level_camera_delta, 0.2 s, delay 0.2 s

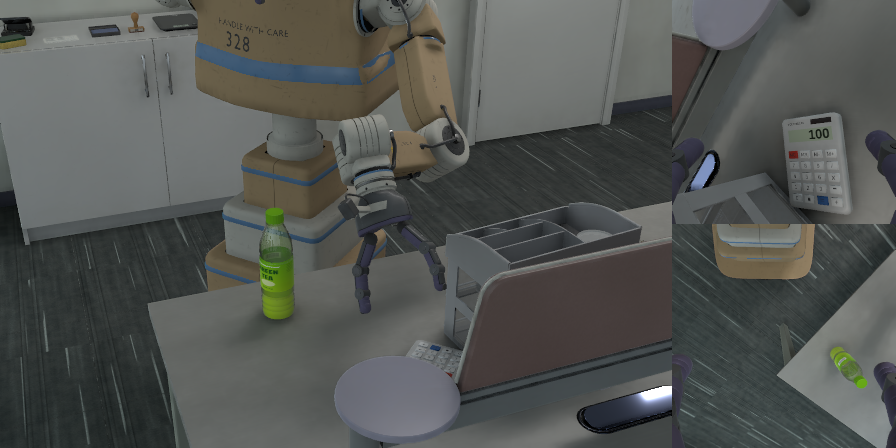R -194 312 1442, 5 100 -3, 86 -6 -51, 126, tips 0 -74 146, 0 74 147. L 91 636 991, 21 75 -63, -75 54 39, 117, tips 0 67 146, 0 -66 146. Camera 785, 0 47 88, 100 0 0

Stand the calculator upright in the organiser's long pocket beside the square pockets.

R500500500 L520547480527492519501t500500499i500500500
